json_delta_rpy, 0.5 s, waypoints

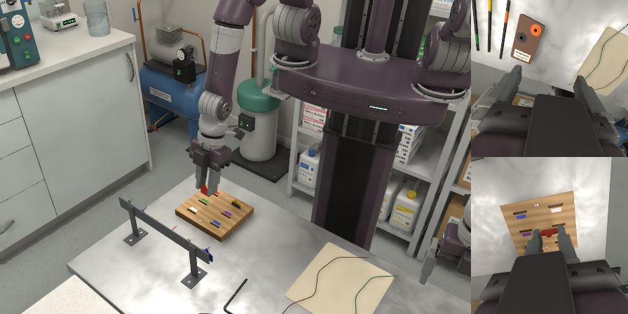R 410 -269 88, 18 -5 -98, -19 -98 1, 29. L 495 312 145, 0 0 -100, 0 -100 0, 94. Base. Camera 1103 186 781, -71 -38 -59, -47 88 0

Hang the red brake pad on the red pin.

{"right": {"position": {"x": 96.2, "y": 19.6, "z": 3.9}, "rotation": {"roll": 1.9, "pitch": 4.3, "yaw": 0.3}, "grip": 0.28}, "left": {"position": {"x": -0.1, "y": -0.1, "z": 0.2}}, "base": {"forward": 0.1, "left": 0.0, "turn_left": 0.0}}
